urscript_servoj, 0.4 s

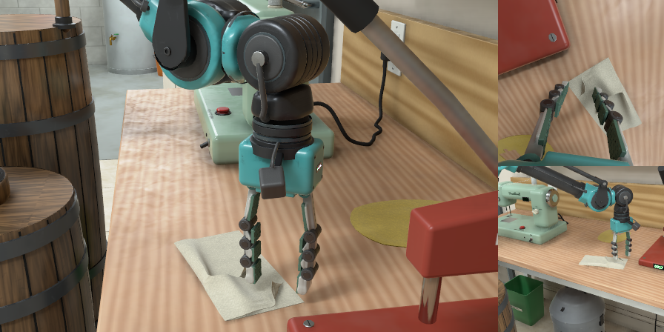R joints -46 38 120 0 90 77, 711 478 36, 0 0 -100, -52 -85 0, 50. Camera 1287 344 392, -92 16 -36, 17 99 0
servoj([-0.8014, 0.6710, 2.0906, 0.0004, 1.5683, 1.3492])
rq_move(145)

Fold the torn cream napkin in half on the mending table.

servoj([-0.8044, 0.6825, 2.1182, 0.0001, 1.5695, 1.3523])
rq_move(205)
